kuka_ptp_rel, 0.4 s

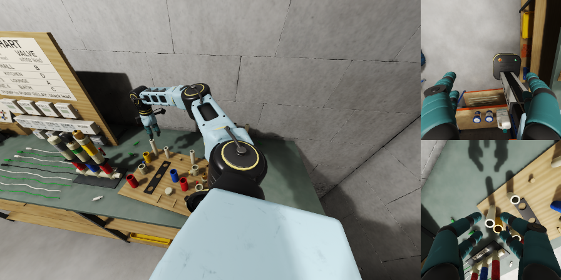R joints 94 63 -108 54 -82 75 29, 527 -557 175, 7 -5 -100, -78 62 -8, 30, tips 19 -23 131, 19 23 131, -19 23 131, -19 -23 131. L joints 133 77 -95 134 -56 109 -28, 292 259 396, 0 0 -100, 0 -100 0, 112, tips 19 66 131, 19 -66 131, -19 -66 131, -19 66 131. Torso joints 777. Base. Head -74 43. Camera 76 -81 662, 19 -71 -68, -96 -27 0

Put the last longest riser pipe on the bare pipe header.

R: PTP_REL {A1 -1.78, A2 -2.21, A3 0.18, A4 -2.28, A5 0.42, A6 -1.46, A7 -0.36}
R: GRIP(29.8)
L: PTP_REL {A1 0.03, A2 0.13, A3 0.03, A4 0.10, A5 0.03, A6 0.04, A7 0.00}
